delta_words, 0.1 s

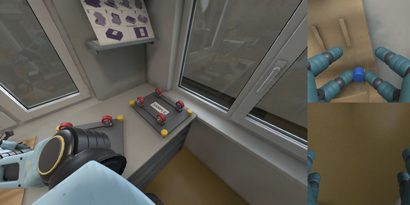R 329 692 -231, 1 100 0, 57 -1 82, 112, tips 19 -66 131, 19 66 131, -19 66 131, -19 -66 131. L -690 563 211, 0 100 0, 94 0 33, 41, tips 19 29 131, 19 -29 131, -19 -15 129, -19 15 128. Base. Head 44 41. Camera 1265, 0 65 76, 100 0 0

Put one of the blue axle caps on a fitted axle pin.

R right 0 tipaway 0t500500500i500500500m500500500r500500500 L up 40 near 4 tipleft 1t500500500i500500500m500509496r500491496 B500500500 E499500
